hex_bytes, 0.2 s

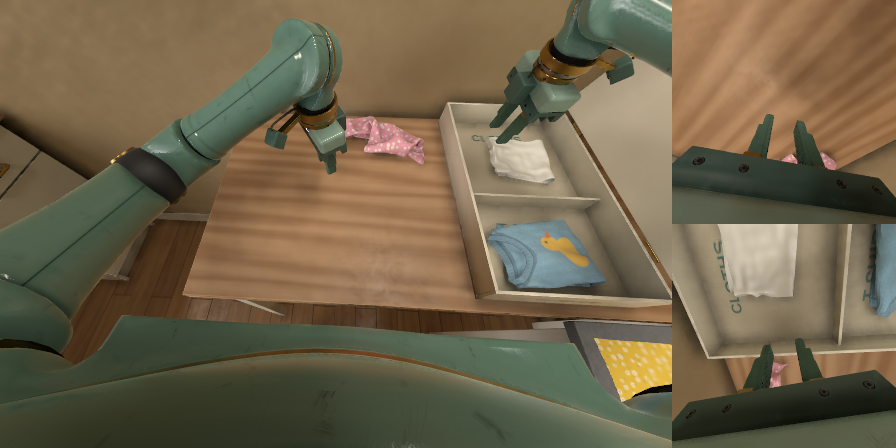R 339 327 378, 1 100 10, 6 9 -99, 32. L -20 374 336, 9 99 7, -46 -2 89, 30. Base. Head 3 64. Camera 460, 0 90 44, 100 0 0

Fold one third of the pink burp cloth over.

7757E68337F880C9C8B697728368327F07DE885BAE800800800800800
